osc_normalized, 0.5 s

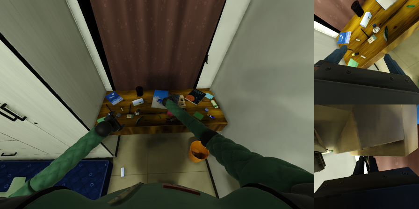R 980 -226 74, 70 -64 -31, 67 74 0, 15. L 606 281 211, 76 -6 -65, -56 -56 -60, 110. Base. Camera 140 3 912, 65 -1 -76, -1 -100 0

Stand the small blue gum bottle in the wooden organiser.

[-0.234, -0.099, 0.133, 0.163, 0.040, -0.201, 0.75, 0.000, 0.000, 0.000, 0.000, 0.000, 0.000, -1.00, 0.000, 0.000, 0.000]
